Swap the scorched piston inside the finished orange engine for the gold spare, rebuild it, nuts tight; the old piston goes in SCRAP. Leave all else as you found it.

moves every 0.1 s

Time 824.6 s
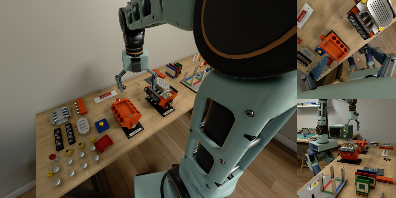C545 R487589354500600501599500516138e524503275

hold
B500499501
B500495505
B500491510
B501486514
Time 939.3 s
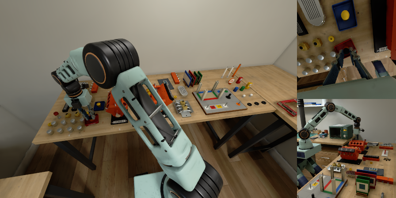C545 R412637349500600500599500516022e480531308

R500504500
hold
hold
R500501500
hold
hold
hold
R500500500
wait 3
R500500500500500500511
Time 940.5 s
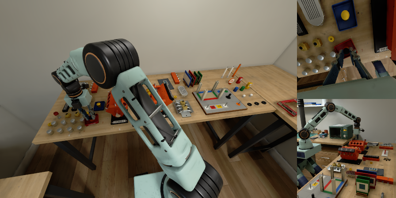C545 R412637349500600500599500516022e480531308

hold
hold
hold
R500499500
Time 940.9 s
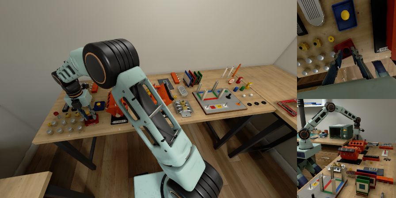C545 R412637349500600500599500516033e480531308

R500493500
R500487502
R501482508
R502481517
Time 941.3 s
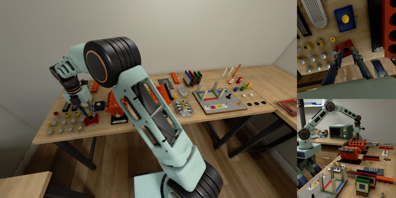C545 R413631352500600500599500516033e481530307

R504485532
R505492544
R506499549
R505503545
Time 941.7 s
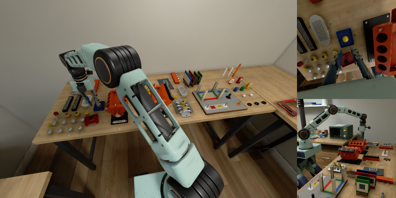C545 R415628371500600499599500516033e481537315

R504507534
R502510520
R501508509
R500504503
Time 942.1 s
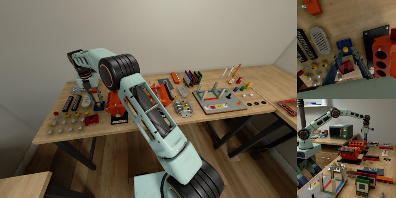C545 R416631378500600499599500516033e479545321

hold
hold
R499501499
R498506499
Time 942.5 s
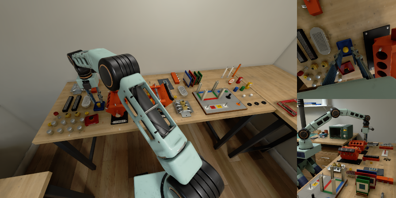C545 R415632378500600500599500516033e479545321

R497511499
R498513500
R500511500
R500506500
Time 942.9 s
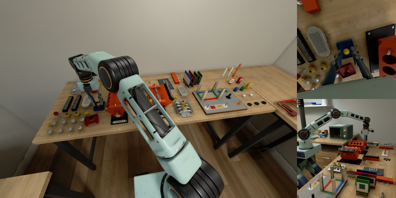C545 R415637378500600500599500516033e478547321

R500502500
hold
R500500500500500500481
hold
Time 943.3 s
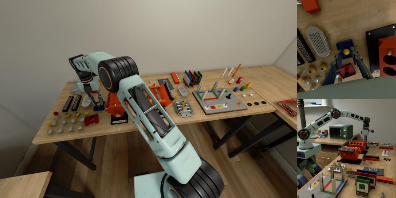C545 R415637378500600500599500516028e478547321

hold
hold
hold
hold
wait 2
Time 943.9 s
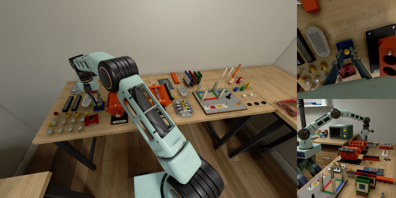C545 R415637378500600500599500516022e478547321

R500496500
R501490500
R502476500
R503462500500500498500
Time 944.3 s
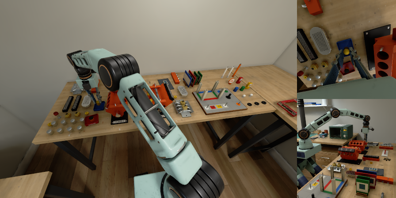C545 R415630378501600500599499516022e479545320

R509450499501500494500
R517445498501500490500
R527449497502500487500
R536457496502500485500
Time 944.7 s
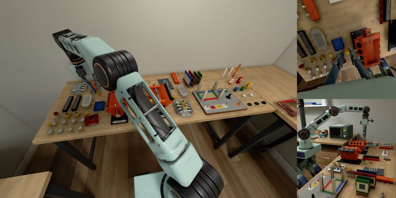C545 R424607377515599503598484515022e478541317

R545467494502500484500
R550476493502500483500
R553486493502500482500
R555494494502500481500
